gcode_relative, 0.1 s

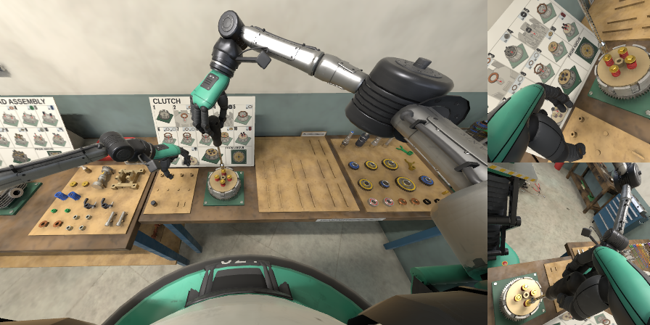R 446 58 300, 0 0 -100, -69 73 0, 25, tips 15 28 124, 22 68 126, 4 68 126, -12 62 122, -27 64 109. L 446 217 113, -1 0 -100, -80 60 1, 60, tips 15 -9 124, 23 -84 126, 6 -84 125, -10 -41 66, -21 -39 59. Base. Head -3 51. Camera 79 -3 596, 62 -3 -78, -5 -100 0

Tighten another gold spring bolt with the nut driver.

T1 G91 G1 X0.2 Y-0.4 Z-0.1 A0.0 B0.0 C0.0 S10.2
T2 G91 G1 X0.0 Y0.0 Z0.0 A0.0 B0.0 C0.0 S60.1
